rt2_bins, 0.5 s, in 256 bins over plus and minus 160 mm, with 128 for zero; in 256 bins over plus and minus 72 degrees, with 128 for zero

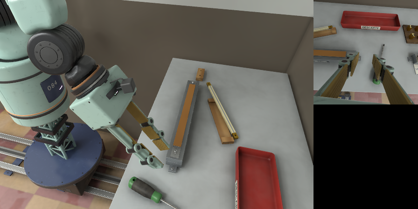R 725 -322 119, 60 -1 -80, -7 -100 -4, 47. Camera 815 -641 600, -20 70 -68, 96 27 -1

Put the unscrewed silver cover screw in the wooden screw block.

0 136 142 132 113 142 167 187
